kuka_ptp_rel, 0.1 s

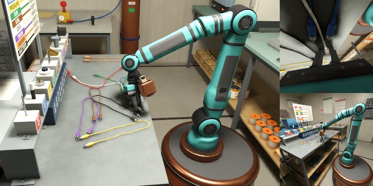R joints 0 -10 128 26 75 -123, 467 96 816, -18 42 -89, -92 -40 -1, 24. Base. Camera 594 1147 1521, -10 -86 -51, -99 10 4

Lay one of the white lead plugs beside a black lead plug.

GRIP(24.5)
